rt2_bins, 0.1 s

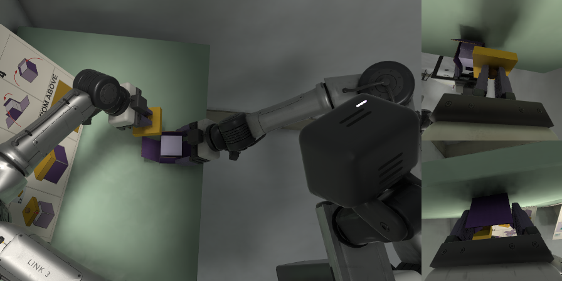R 448 140 822, 10 70 -70, -99 14 0, 72. L 516 233 887, -6 -49 -87, 99 -15 1, 16. Base. Camera 143 210 1740, 32 -15 -94, -16 -98 10

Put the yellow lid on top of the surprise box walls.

0 128 128 128 128 128 128 88 118 131 127 114 130 128 221 128 128 128
